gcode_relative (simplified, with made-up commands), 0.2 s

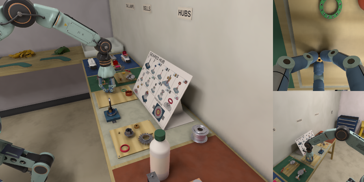R 526 289 23, 0 0 -100, -18 -98 0, 6, tips 0 -9 147, 10 6 146, -10 6 147. Base. Camera 721 -580 490, -4 87 -48, 100 2 -6

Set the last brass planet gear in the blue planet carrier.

G91 G1 X3.9 Y-8.2 Z15.1 A-0.2 B0.3 C-1.3 S0.0
